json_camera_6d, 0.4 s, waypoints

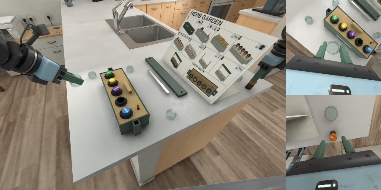R 532 -79 564, -1 67 74, 89 -34 31, 52. L -233 -56 417, 34 21 92, 82 42 -40, 41. Base. Head -6 47. Camera 1342, 0 -68 -73
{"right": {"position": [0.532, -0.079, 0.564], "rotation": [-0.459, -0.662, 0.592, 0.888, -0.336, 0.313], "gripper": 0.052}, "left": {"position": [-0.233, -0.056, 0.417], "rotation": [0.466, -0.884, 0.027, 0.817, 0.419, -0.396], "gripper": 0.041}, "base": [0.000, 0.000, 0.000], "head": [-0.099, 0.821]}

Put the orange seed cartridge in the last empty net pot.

{"right": {"position": [0.530, -0.070, 0.579], "rotation": [-0.459, -0.662, 0.593, 0.888, -0.336, 0.313], "gripper": 0.052}, "left": {"position": [-0.233, -0.056, 0.417], "rotation": [0.466, -0.884, 0.027, 0.817, 0.418, -0.396], "gripper": 0.031}, "base": [0.000, 0.000, 0.000], "head": [-0.098, 0.821]}
